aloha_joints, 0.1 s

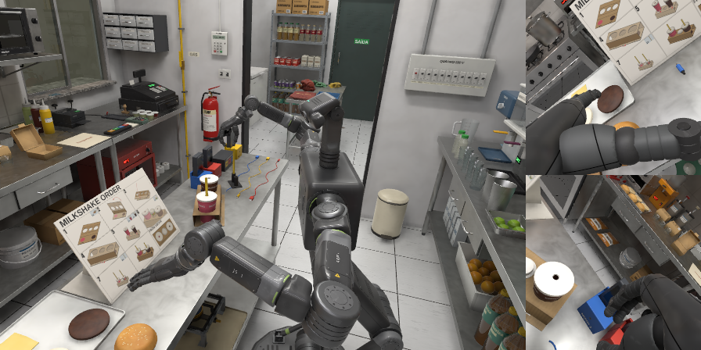R joints 79 96 -51 97 98 -78 -5, 383 -528 1134, 1 1 -100, 99 15 1, 28, tips 15 26 125, 23 69 126, 6 69 125, -10 40 66, -21 39 60. L joints 77 84 -62 113 84 -67 16, 436 376 1052, 0 0 -100, -97 26 0, 96, tips 115 8 57, 26 -141 100, 5 -153 102, -17 -145 98, -38 -123 84. Torso joints 304. Base. Camera 221 1055 1709, 0 -91 -42, -100 -1 4
[1.343, 1.460, -1.083, 1.977, 1.473, -1.170, 0.271, 1.00, 0.115, 0.008, 0.057, 0.026, -0.141, 0.100, 0.005, -0.153, 0.102, -0.017, -0.145, 0.098, -0.038, -0.123, 0.084, 1.370, 1.667, -0.896, 1.686, 1.717, -1.358, -0.095, 0.29, 0.015, 0.026, 0.125, 0.023, 0.069, 0.126, 0.006, 0.069, 0.125, -0.010, 0.040, 0.066, -0.021, 0.039, 0.060, 0.304, 0.000, 0.000, 0.000]

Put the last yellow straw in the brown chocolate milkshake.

[1.345, 1.460, -1.082, 1.977, 1.474, -1.173, 0.271, 1.00, 0.115, 0.008, 0.057, 0.026, -0.141, 0.100, 0.004, -0.154, 0.101, -0.017, -0.145, 0.097, -0.038, -0.123, 0.085, 1.417, 1.706, -0.997, 1.564, 1.739, -1.330, -0.223, 0.29, 0.015, 0.025, 0.125, 0.023, 0.069, 0.126, 0.007, 0.069, 0.126, -0.010, 0.040, 0.066, -0.022, 0.039, 0.059, 0.303, 0.000, 0.000, 0.000]
